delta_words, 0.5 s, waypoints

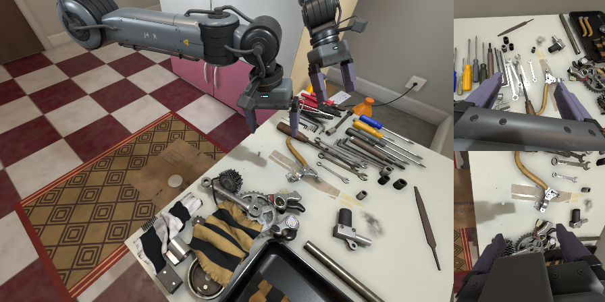R 124 378 379, 27 95 -13, 88 -30 -38, 94. L 303 344 485, 32 71 -63, -89 0 -45, 94. Base. Camera 551, 2 78 63, 100 -2 0

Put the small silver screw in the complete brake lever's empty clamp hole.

R down 66 L down 67 tipaway 0
